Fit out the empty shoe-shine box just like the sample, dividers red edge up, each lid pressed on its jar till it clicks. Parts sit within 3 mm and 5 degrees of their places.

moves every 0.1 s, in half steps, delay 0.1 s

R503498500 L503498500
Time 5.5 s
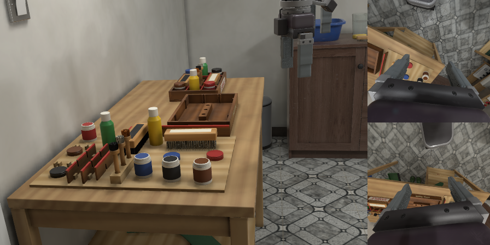C520 R599549578499600500513500401094e652448591 L560559491499600500513500401094e620468495

R503492500 L503492500
R502480501e500482500 L502480501e500482500
R502464501e498464499 L502462501e500464500
R503452500e500454500 L502452501e500454500
R503448500e503456500 L503450500e500456500
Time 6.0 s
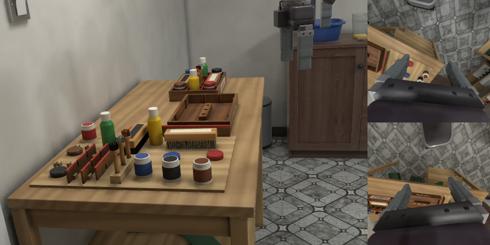C520 R599544578499600500513500401094e652445591 L560553491499600500513500401094e621464496

R503454500e500458500 L503454500e500458500
R502468501e491460498 L503466500e496462499
Re491476498
R500496500 L500496500
hold
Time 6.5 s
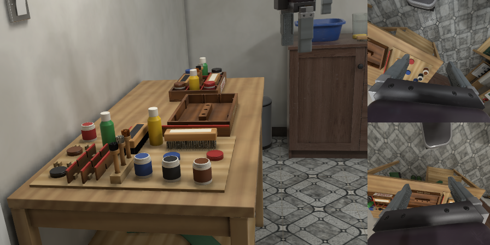C520 R599536578499600500513500401094e652435591 L560546491499600500513500401094e620454495

R503496500
hold
hold
B500501497
B501504492
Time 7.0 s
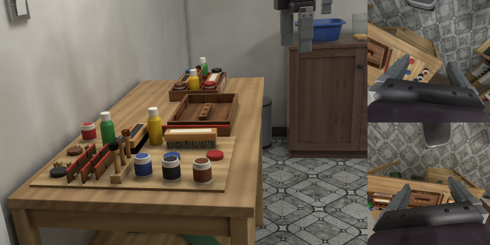C520 R599536578499600500513500401094e652435591 L560545491499600500513500401094e620454495

L503498500 B502507485
B502510479
B503512473
B504515467
B504517461
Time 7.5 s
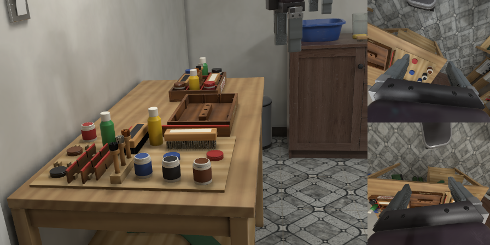C520 R601536579499600500506500400094e654435589 L555545495499600500505500400094e617454495

B504520455
B506522450
B507524445
B507527440
B507529436
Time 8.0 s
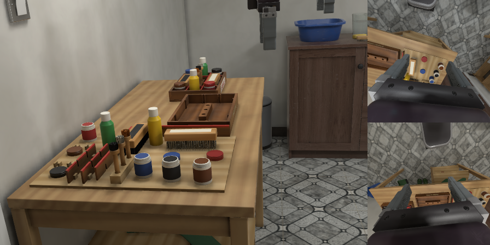C520 R605536582499600500490500401094e659435582 L547545506499600500490500401094e607454496

B508530432
B509532428
B510534424
B510535422
B510535419
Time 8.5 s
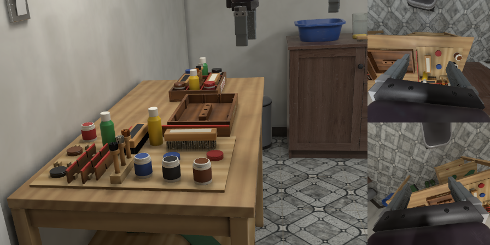C520 R613536584499600500462500407094e665435570 L536545527499600501462500408094e592454500

B511536417
B511537415
B511538414
B511539413
B511539413
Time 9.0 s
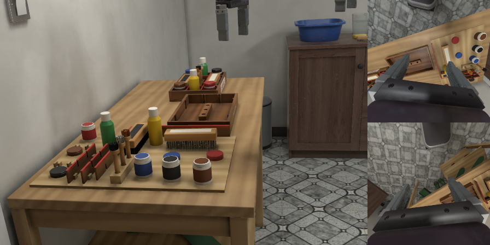C520 R623536583499600500435500424094e668435555 L532545553500600501435500424094e577454511

B511538413
B511538413
B511538414
B511538415
B511537417
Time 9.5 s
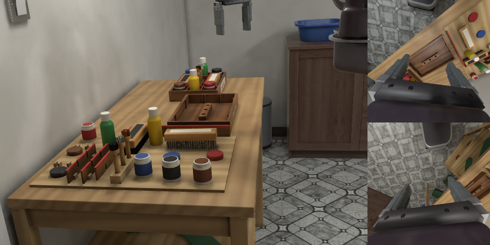C520 R631536580499600501416500445094e666435538 L535545578500600501416500446094e566454525

B510535420
B510534423
B509533426
B509531429
B508529434
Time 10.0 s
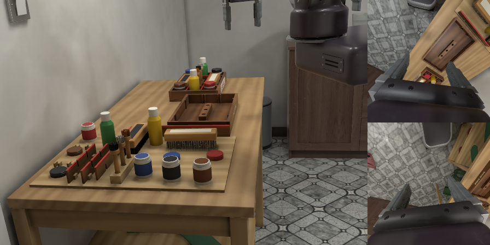C520 R638536574500600501403500475094e659435524 L547545602500600501403500475094e559454541

B508528438
B507526442
B506524447
B505521453
B505519458
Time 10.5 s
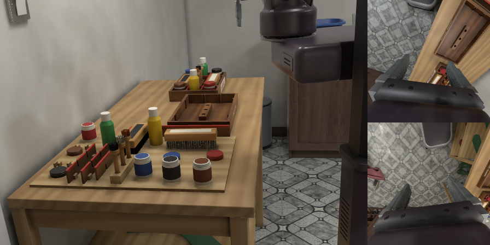C520 R642536569500600501400500496094e651435516 L558545616500600501400500496094e558454554

B504516463
B503513469
B503511475
B502509481
B501506488
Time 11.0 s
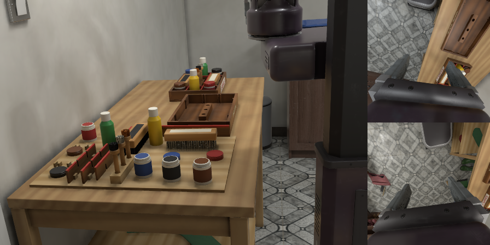C520 R644536566500600501400500508094e646435512 L567545622500600501400500508094e559454562

B500502494
hold
hold
hold
hold
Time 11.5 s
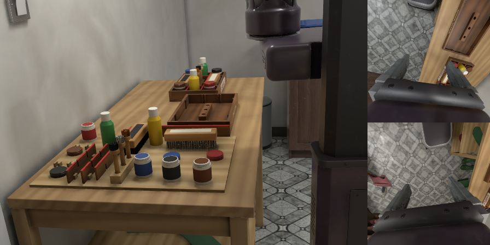C520 R644536565500600501400500510094e645435511 L568545623500600501400500510094e559454563

hold
hold
hold
L476506476500500500460
L450514454500502500460
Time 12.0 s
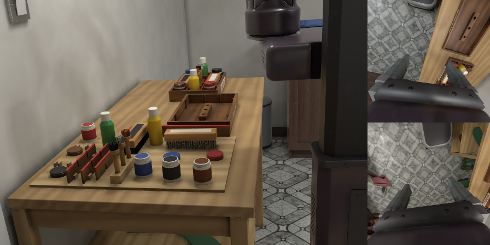C520 R644536565500600501400500510094e645435511 L567545623500600501400500510092e559454563

L430520437500502500460
L421522426500502500464
L418524424
L418524424
L418524427499502502500
